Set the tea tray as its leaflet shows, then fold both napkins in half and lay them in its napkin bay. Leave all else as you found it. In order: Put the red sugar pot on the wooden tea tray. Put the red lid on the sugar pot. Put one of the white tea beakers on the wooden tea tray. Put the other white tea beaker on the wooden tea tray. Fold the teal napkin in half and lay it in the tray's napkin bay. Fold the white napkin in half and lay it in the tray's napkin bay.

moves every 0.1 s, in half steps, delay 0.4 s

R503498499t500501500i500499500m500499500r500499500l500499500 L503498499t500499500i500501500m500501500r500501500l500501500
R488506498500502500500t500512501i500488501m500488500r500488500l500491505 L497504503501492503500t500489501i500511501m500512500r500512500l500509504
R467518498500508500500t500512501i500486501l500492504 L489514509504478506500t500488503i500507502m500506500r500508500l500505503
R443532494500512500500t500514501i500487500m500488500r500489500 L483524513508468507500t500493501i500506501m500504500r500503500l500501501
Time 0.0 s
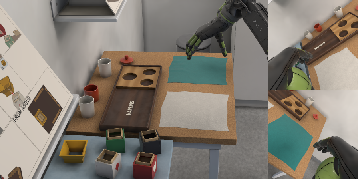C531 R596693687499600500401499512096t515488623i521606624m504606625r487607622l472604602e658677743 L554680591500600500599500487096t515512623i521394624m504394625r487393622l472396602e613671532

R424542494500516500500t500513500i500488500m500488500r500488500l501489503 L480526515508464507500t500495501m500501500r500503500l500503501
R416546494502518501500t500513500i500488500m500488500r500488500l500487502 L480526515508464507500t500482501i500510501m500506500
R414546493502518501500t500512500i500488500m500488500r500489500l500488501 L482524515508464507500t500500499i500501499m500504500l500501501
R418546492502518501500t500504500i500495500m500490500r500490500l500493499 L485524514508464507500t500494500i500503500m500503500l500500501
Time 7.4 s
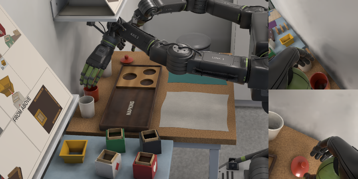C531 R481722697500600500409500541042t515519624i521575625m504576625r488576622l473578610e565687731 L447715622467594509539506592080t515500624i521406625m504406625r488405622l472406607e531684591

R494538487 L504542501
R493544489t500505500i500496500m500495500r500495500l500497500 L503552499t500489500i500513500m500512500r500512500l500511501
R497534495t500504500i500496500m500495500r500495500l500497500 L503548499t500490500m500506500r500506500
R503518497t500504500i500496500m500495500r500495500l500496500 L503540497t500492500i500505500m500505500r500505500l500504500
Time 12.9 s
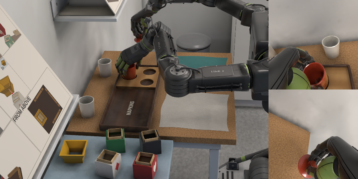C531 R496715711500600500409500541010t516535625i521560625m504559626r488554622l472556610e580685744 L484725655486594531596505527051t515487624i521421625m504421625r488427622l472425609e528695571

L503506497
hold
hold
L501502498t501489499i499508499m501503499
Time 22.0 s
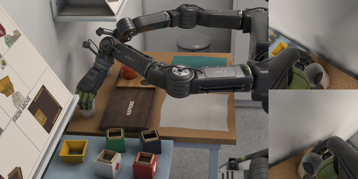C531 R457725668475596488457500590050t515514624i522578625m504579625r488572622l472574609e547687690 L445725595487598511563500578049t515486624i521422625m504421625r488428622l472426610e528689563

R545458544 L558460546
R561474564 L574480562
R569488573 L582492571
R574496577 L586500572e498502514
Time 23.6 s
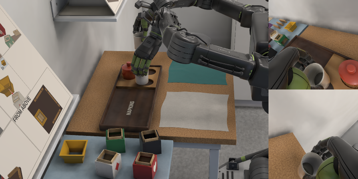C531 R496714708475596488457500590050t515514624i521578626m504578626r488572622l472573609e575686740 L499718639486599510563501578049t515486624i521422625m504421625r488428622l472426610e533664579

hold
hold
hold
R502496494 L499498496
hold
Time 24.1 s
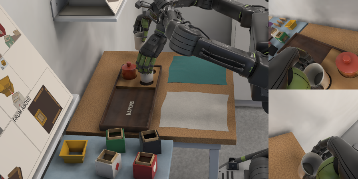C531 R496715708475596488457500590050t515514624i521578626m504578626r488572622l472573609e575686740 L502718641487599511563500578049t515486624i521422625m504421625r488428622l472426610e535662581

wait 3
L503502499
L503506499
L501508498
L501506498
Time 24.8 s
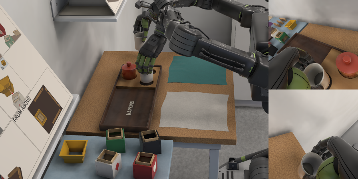C531 R496715708475596488457500590050t515514624i521578626m504578626r488572622l472573609e575686740 L501718641487599511563500578049t515486624i521422625m504421625r488428622l472426610e535662580

L503506497
L503508497
L501508498
L501508498
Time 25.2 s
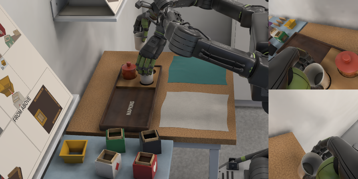C531 R496715708475596488457500590050t515514624i521578626m504578626r488572622l472573609e575686740 L501720641487599510563500578049t515486624i521422625m504421625r488428622l472426610e534663580

L501508498
L503508499
L503506499
L503506499
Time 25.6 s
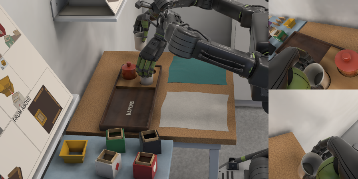C531 R496715708475596488457500590050t515514624i521578626m504578626r488572622l472573609e575686740 L501722641487599511563500578049t515486624i521422625m504421625r488428622l472426610e534664581

hold
hold
hold
Lt501491499i499506499m500503500
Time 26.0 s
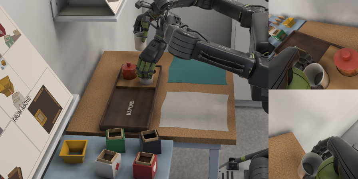C531 R496714708475596488457500590050t515514624i521578626m504578626r488572622l472573609e575686740 L501723641487599511563500578049t515486624i521422625m504421625r488428622l472426610e533665581

Lt501500500i500500501m500501500
L503502499t500502500i500498500m500498500r500498500l500498500
L503498499t500504500i500496500m500496500r500495500l500495500
L503482497t499510500i500490500m500489500r500484500l500487500
L502464494502502501500t500510500i500489500m500489500l501486499
L501458485500508500500t500506500i500494500m500494500r500488500
R502496494 L498464474498516499500
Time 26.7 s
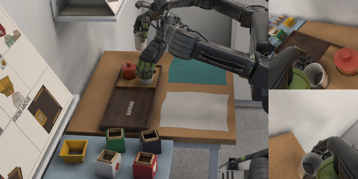C531 R496715708475596488457500590050t515514624i521578626m504578626r488572622l472573609e575686740 L501724641487599511563500578053t516488624i521420626m504419625r488427622l472425610e533666581

R506498477 L495476458498526499500l500498500e506480443
R509500454t502518497m499494498 L494488448498534499500
R514500431e471488472 L493494443496538499500l500499500
R518500413e469466465 L493496443496538499500
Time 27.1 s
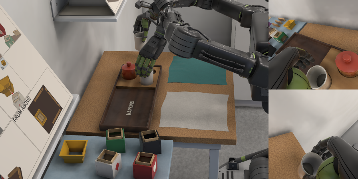C531 R496715708475596488457500590050t515514624i521578626m504578626r488572622l472573609e575686740 L501717639488599511566500575073t515497624i521409626m503409625r488410622l473410609e534662576

R518500407e469446458 L493496443496538499500
R518500407e470438450 L495496444496538499500l500499500
R520500408e471436442 L493496443496538499500
R519502409e472446438 L493496443496536499500
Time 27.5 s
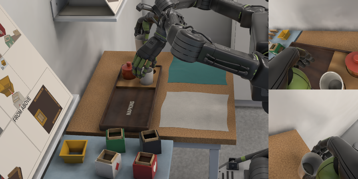C531 R498715697475596488457500590049t516514624i521578626m503578625r488572622l472573609e569683735 L500715629491599511583501556073t515497624i521410626m503409625r488409622l473409609e536660559

R517500417e474452437 L495494446498536499500
R515502429e478466444 L494494448499536497500
R513500447t500517497m501494499e483482456 L495494452496534499500
R509500465e491486470 L496498461496528499500
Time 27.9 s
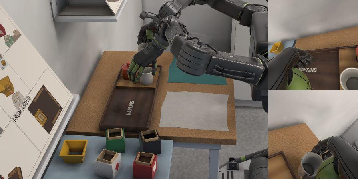C531 R501716677475596488457500590049t516514624i521578626m503578625r488572622l472573609e563670723 L498715617495599511595501530073t515497624i521410626m503409625r488409622l473409608e540663541

R505498485e497488484 L498498480498514499500
L502496494500504500500
hold
hold
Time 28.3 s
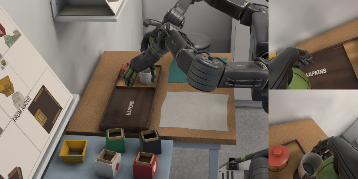C531 R504717663475596488457500590050t516514624i521578626m503578625r488572622l472573609e559665713 L496714606499600509600500505073t515497624i521410626m503409625r488409622l473409609e546667528

hold
L502498501
L501498503
R501498503
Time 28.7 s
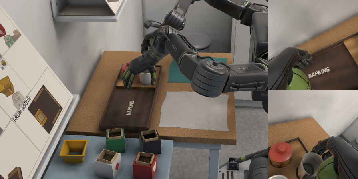C531 R504717661476596488457501590050t516514624i521578626m504579625r488572622l472573609e559664713 L496714604500600509600500501073t515497624i521410626m503409625r488409622l473409609e546667526

L503498503
hold
hold
hold
R504498501
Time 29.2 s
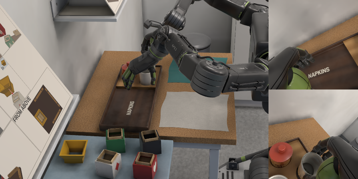C531 R504717661476596488456501590050t516514624i521578626m504579625r488572622l472573609e559664713 L496714604500600509600500501073t515497624i521410626m503409625r488409622l473409609e546667527

R504502499
R504506499t499517498
R503508499
R503508499
R502508501
R502508501
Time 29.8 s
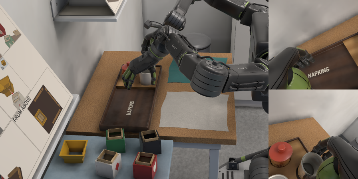C531 R504718661476596488456501590050t515514624i521578626m504579625r488572622l472573609e559664713 L496714604500600509600500501073t515497624i521410626m503409625r488409622l473409609e546667527

R502508501t502517498i500489498
R504508501
R504508501
R502508501
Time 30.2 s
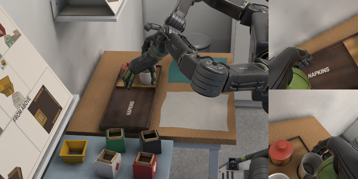C531 R504720661476596488457500590050t514514624i521578626m504579625r488572622l472573609e559665713 L496714604500600509600500501073t515497624i521410626m503409625r488409622l473409609e546667527

R502508501
R502506501
hold
hold
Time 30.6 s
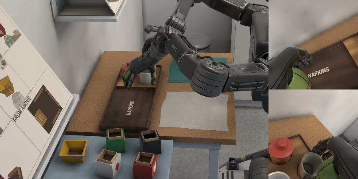C531 R504723661476596488456501590050t515514624i522578625m504578625r488572622l472573609e558667713 L496714604500600509600500501073t515497624i521410626m503409625r488409622l473409609e546667527

Rt501514498i499492499m500496499
R502502501t500505500i500497500m500498500
R502500501t500499500i500501500m500501500r500501500l500501500
R502496501t500497500i500503500m500503500r500504500l500504500
R502486501t500495500i500505500m500505500r500506500l500506500
R503472503500498500500t500489500i500512500m500511500r500515500l500517499
R511462518503492499500t500492500i500509500m500509500r500514500
R520460536505484497500t500496500r500511500 L503498505
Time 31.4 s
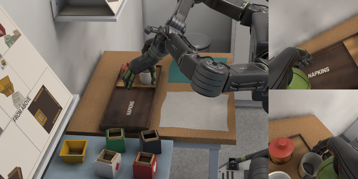C531 R504723661476596488456501590053t515512624i522579625m504579625r487573622l472574609e558667713 L496714604500600509600500501073t515497624i521410626m503409625r488409622l473409609e546667527

R529472554506474496500i499501500l500502499 L511498525500502500500
R535488566506468494500 L521496547498504499500
R539496574506466494500 L531496571497506501500
R539496574506464494500 L538496588497506501500
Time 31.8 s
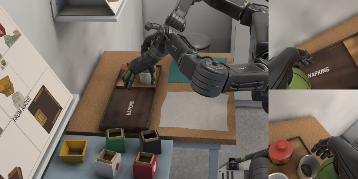C531 R505717663477597488453500588072t515503624i522590625m504590625r487588622l472591608e562663717 L496714604500600509600500501073t515497624i521410626m503409625r488409622l473409609e546667527

R540494572508464494500 L541498593498508499500e472474579
R540494572508464494500 L541498593498508499500
R538494571508464494500 L540496591497508501500
R538494571508464494500 L542496591497508501500
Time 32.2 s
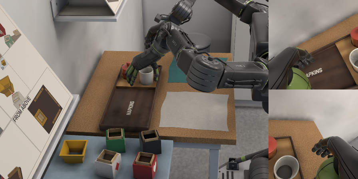C531 R513715677483598488433498574073t515503625i521590625m504590625r487591622l473589609e575665734 L501714615500600508600500498073t515497624i521410626m503409625r488409622l473409609e541665537

R538494569508466494500 L542496591498508499500
R539494567506466494500 L540496591498508499500e494486590
R537494567506464494500 L540498591499508502500e500486590
R536496564508466494500 L540496589499508502500e504490590
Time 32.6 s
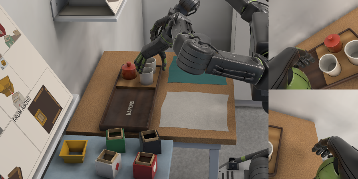C531 R521714693490599491416497554073t515503625i521590625m504590625r487591622l473589609e594671749 L510714635500600506600500492073t515497624i521410626m503409625r488409622l473409609e536660555

R530496550508472496500 L538496582500506500500e506494584
R520496534506480496500 L533498572500506500500
R510496516 L523498552
L517498533500504500500
